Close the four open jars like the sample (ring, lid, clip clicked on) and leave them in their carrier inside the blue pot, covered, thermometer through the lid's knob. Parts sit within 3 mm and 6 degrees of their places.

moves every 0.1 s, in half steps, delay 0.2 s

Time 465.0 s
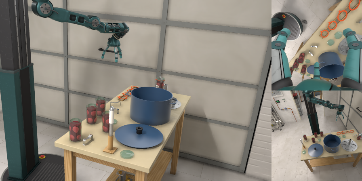C520 R465623767500600500599500483148t500416653i573542653m427542653e429555725

hold
Rt500506500i495497500m505497500
Rt500512500i490494500m510494500
R500500500500498500500t500511500i490494500m510494500
Rt500509500i491495500m509495500
Rt500506500i491495500m509495500
Rt500505500i491495500m509495500
Rt500505500i491495500m509495500
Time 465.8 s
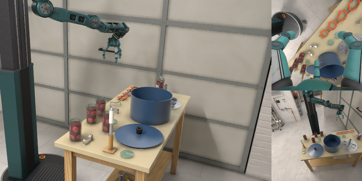C520 R465623767500600500599500484126t500429653i561535653m439535653e430554725

Rt500507500i491495500m509495500
R502502499t500508500i491495500m509495500
R505504497503500501500t500508500i490494500m510494500e502504492
R510506494507498500500t500508500i490494500m510494500e504516488
R515510490509496499500t500508500i490494500m510494500e505516482
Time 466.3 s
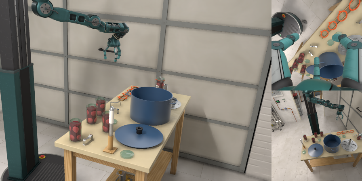C520 R465624766500600500599500484098t500439653i548528653m452528653e430553725

R519512488512496500500t500508500i490494500m510494500e506514480
R520514487516496499500t500509500i489494500m511494500e508520476
R524516482518496498500t500512500i490494500m510494500
R527518478519496497500t500512500i495497500m505497500
R529520475523494495500t500513500i496498500m504498500
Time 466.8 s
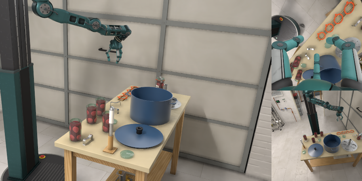C520 R470627764500599512599501487063t500453653i532518653m468518653e432558721

R531522471525494494500t500503499i495497498m505497498
R534520467526494493500t500511496i483490493m517490493
R536518463530492491500t500504500i500500499m500500499
R533518458533492489500t500508498i495497498m505497498
R532516454534492486500t500499502i508505504m492505504
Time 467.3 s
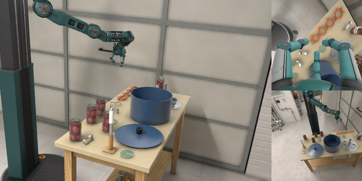C520 R478632757504594535600498493033t500469651i519511649m481511649e434567710

R531516447534492483500t500499501i506503502m494503502
R528512440537492479500
R522508434539492475500
R517502430538492471500
R511498424536492468500
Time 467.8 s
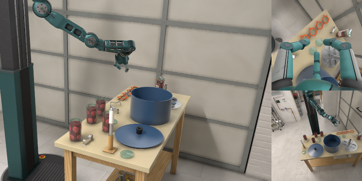C520 R486635745513578561599486498043t500470652i525515652m475515652e433579693

R502494418536492463500
R493490414538492459500
R483486409535492454500
R471482405533494448500
R457476402531496445500
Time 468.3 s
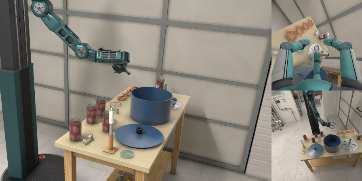C520 R488633721528540587587452494044t500470652i526515652m474515652e423594675

R445470398529498437500
R430462397524502433500
R422456403518506434500
R421450417510510441500
R427446433506514449500
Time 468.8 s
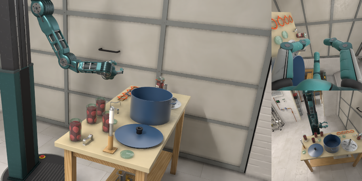C520 R476625696537500593553418480044t500470652i526515652m474515652e402608661

R430442445503518456500
R431440451501522461500
R432440448500530467500
R433444438502540470500
R441458426507550477500
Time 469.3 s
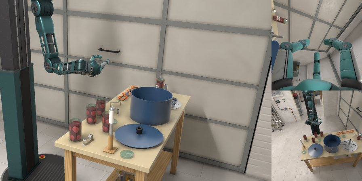C520 R454607676547476585502404472044t500470652i526515652m474515652e380617662

R454476413512558485500
R461490401515564490500
R461500394519566493500
R454504390522568493500
R443508392522570493500
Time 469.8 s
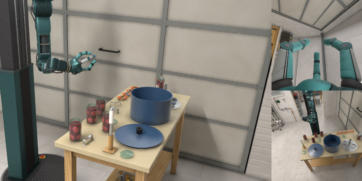C520 R440599651578462549472408473044t500470652i526515652m474515652e363619675

R433510394520570494500
R423514397516572495500
R416524394506572501500
R410544384490568521500
R416564378474556545500
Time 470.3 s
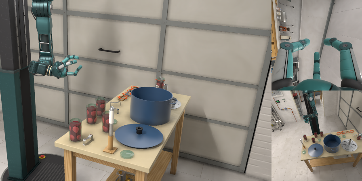C520 R422601621588454486452413486044t500470652i526515652m474515652e362618691

R428570382466538562500
R436566391468524570500
R437558400471514570500
R432550408472508572500
R427540414477506572500
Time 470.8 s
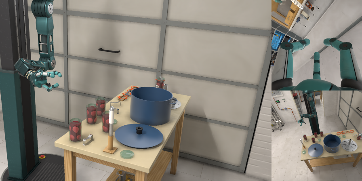C520 R403616593591484461493403522044t500470652i526515652m474515652e364619683

R421532417481504571500
R420524423485502569500
R418518431490500566500
R419510440496498564500
R420504449499496562500
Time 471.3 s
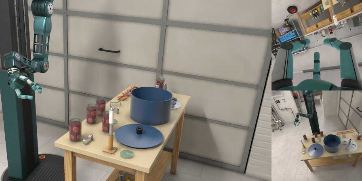C520 R380628568581538456557430543044t500470652i526515652m474515652e359618663

R427498459502494560500
R433492469508492557500
R439488479512492552500
R446484487514492548500
R455480493518490543500
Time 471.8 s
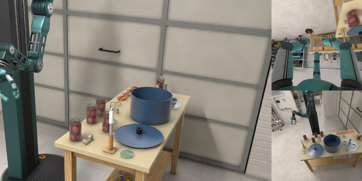C520 R359629557551577462582469547044t500470652i526515652m474515652e356613645

R461476499519490538500
R467474504519492533500
R474472507519492530500
R480472510519492526500
R485474510517494523500
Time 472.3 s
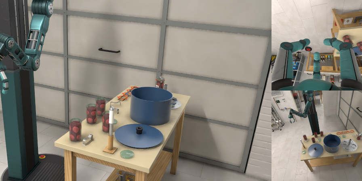C520 R346624557521596480585492552044t500470652i526515652m474515652e356607632

R488476510516494518500
R492478510514496515500
R494480509512496511500
R495484508510496508500
R496488505506498506500
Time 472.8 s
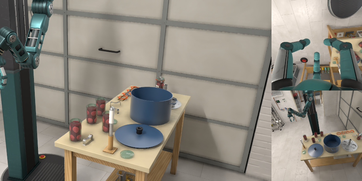C520 R342617560504600495583499556044t500470652i526515652m474515652e358602624

R499492503503500505500
hold
hold
hold
B500500502
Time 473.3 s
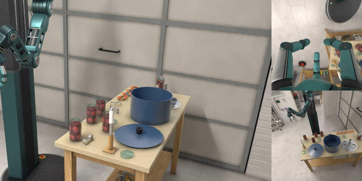C520 R341615562500600500582500557044t500470652i526515652m474515652e359600622

B500500509
B500500519
B500500529
B500500538
B500500547
R503500501 B500500554
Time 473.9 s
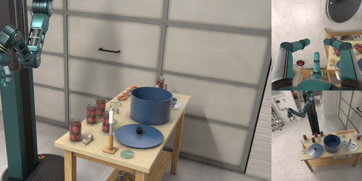C520 R347615562500600500579500561044t500470652i526515652m474515652e362600623

B500500561
B500500567
B500500572
R501500502500498500500 B500500575
B500500578
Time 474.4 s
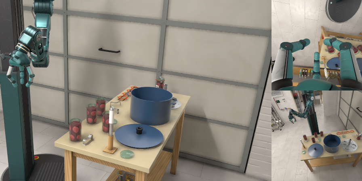C520 R370615565500600500567500575044t500470652i526515652m474515652e374600628

B500500579
B500500579
B500500579
B500500576
B500500572
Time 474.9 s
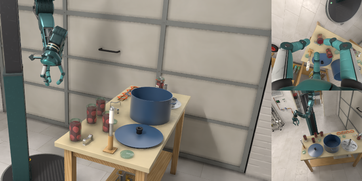C520 R405615579500600500538500592044t500470652i526515652m474515652e388600640

B500500567
B500500562
B500500555
R499498498 B500500547
B500500539
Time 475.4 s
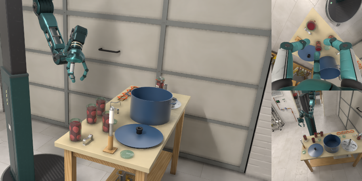C520 R430615600500600500512500599044t500470652i526515652m474515652e396600653

B500500530
B500500521
R499500498 B500500511
R499500498500502500500 B502500503
B508500499
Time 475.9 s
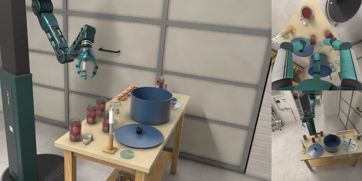C520 R440615613500600500498500600044t500470652i526515652m474515652e400600661

R500500500 B518500499
B527500500
B536500500
B544500500
B551500501
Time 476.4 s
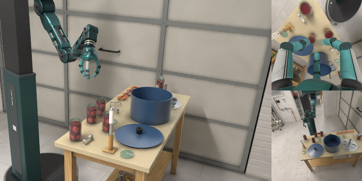C520 R444615617500600500499500600044t500470652i526515652m474515652e405600666

B556500501
B561500501
B564500501
B567500501
B568500501
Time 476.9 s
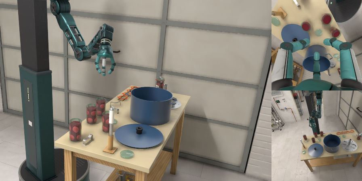C520 R462615636500600500499500600044t500470652i526515652m474515652e424600687

B568500501
B566500501
B562500501
B558500501
B553500501
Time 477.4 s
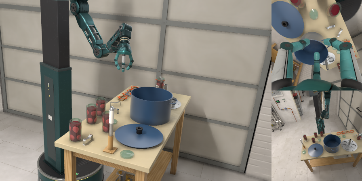C520 R488615664500600500498500600044t500470652i526515652m474515652e450600715

B547500501
B539500501
B531500500
B522500500
B513500500
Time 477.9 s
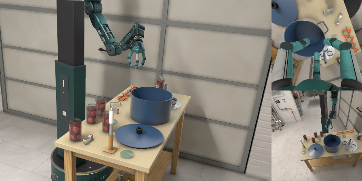C520 R509615686500600499498501600044t500470652i526515652m474515652e469600735

hold
hold
hold
hold
hold
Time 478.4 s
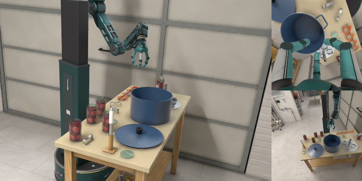C520 R514615692500600500498500600044t500470652i526515652m474515652e473600740

R498500508
R493498511500498500500
hold
hold
hold
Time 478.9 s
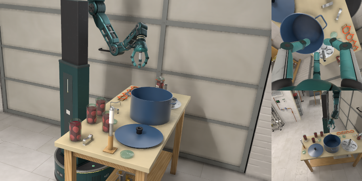C520 R513615693500600500497500600044t500470652i526515652m474515652e473601741

hold
hold
R498508501e500508500
R498522501e500522500
R500538500e500536500
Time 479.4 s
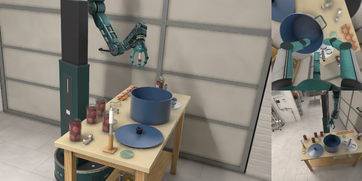C520 R513615693500600500497500600044t500470652i526515652m474515652e473601741

R500548500e498544501
R500550500e497546502
R500546500e498544501
R500544500e500542500
R498540501e500540500
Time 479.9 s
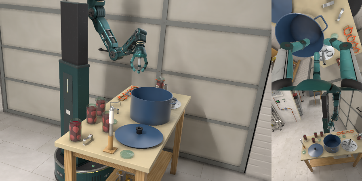C520 R513626693500600500497500600044t500470652i526515652m474515652e472611741

R498538501e502538499
R500538500e502540499
R500534500e505538497
R500522500e507528496
hold
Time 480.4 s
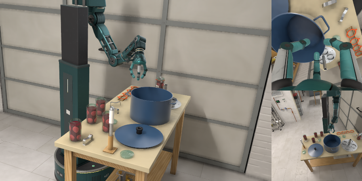C520 R513637693500600500497500600044t500470652i526515652m474515652e472622741

R500500500
hold
hold
hold
R520506520500496500500
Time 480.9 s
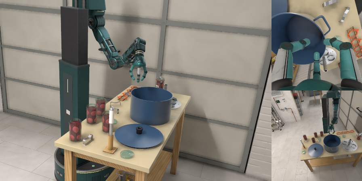C520 R513640693500600500497500600044t500470652i526515652m474515652e473626741

R544514543500492500500
R564520564500490500500
R576522579500488500500
R582522585500486500500
R583524582500484500500
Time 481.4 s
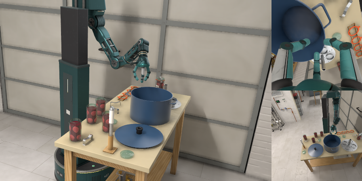C520 R521642702500600500492500600044t500470652i526515652m474515652e475626746

R582524581500484500500
R583524582502486499500
R583524582502486499500
R583522582502486499500
R583524582501486497500
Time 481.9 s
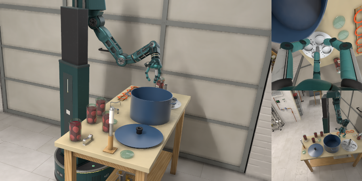C520 R544649725499600500478500598044t500470652i526515652m474515652e485623757

R579526580501486497500
R565526565501488497500
R547524548499492498500
R525514524500496500500
R507504507502498499500
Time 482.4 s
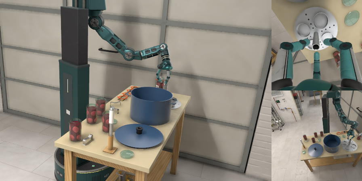C520 R565656746499600500466500594044t500470652i526515652m474515652e496613768

hold
hold
hold
hold
R501526497
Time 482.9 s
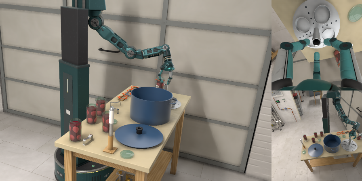C520 R569658750499600500464500593044t500470652i526515652m474515652e497611769

R500550496
R498552497
R500542500
R498524501499500498500
hold
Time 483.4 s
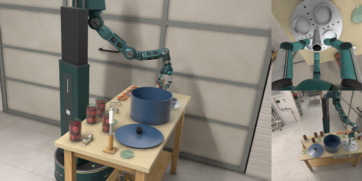C520 R569666749499600500464499593044t500470652i526515652m474515652e497612769

hold
R500500500
hold
Rt500503500i498499500m502499500
Rt500508500i493496500m507496500
R500500500500498500500t500512500i490494500m510494500
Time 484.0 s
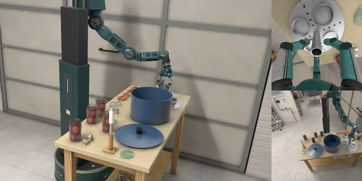C520 R568669749500600500464500593044t500470652i526515652m474515652e496613769

Rt500512500i490494500m510494500
R500500500t500503499i496498499m504498499
Rt500512493i485491491m515491491
Rt500523485i472484479m528484479
Rt500529481i466480472m534480472
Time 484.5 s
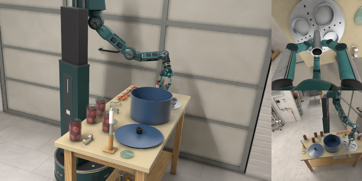C520 R569669749500600500463500593026t500480654i519511653m481511653e496613769

R500494500t500529482
R500472500
R500444500
R500416500
R498398501
